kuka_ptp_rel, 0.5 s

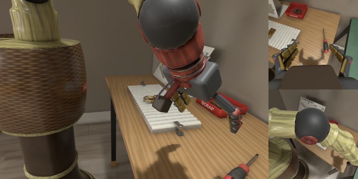R joints 45 25 53 64 57 50 -127, 605 -318 148, 49 41 -77, 63 -77 -1, 120. Torso joints 364. Base. Camera 430 -694 358, -2 93 -37, 100 3 4

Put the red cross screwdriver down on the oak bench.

END
